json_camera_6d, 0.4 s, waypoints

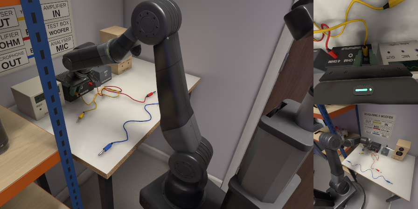R -360 -58 959, -46 57 68, -51 46 -73, 19. Camera 573, 7 -82 -56
{"arm": {"position": [-0.360, -0.058, 0.959], "rotation": [0.729, 0.680, -0.080, -0.505, 0.456, -0.733], "gripper": 0.019}}

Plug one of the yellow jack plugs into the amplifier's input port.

{"arm": {"position": [-0.354, -0.055, 0.956], "rotation": [0.727, 0.682, -0.078, -0.505, 0.454, -0.734], "gripper": 0.019}}
